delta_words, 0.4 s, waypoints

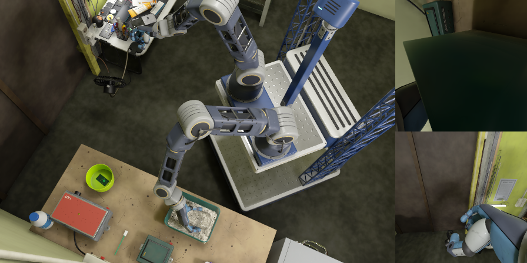R -231 1272 915, -55 71 -44, -62 0 78, 19, tips 14 18 91, 14 62 92, 5 37 62, -8 34 55. L 34 1463 222, 81 59 0, 20 -28 94, 62, tips 12 -2 105, 17 -77 106, 3 -77 105, -11 -77 102. Camera 1545, 2 93 38, 100 -2 0

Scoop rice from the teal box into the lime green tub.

R right 0t500500500i500500500m500500500r500500500 L left 20 down 21 away 9 tipaway 6 tipleft 12 close 15t504454489i500526497m500514498r500507500
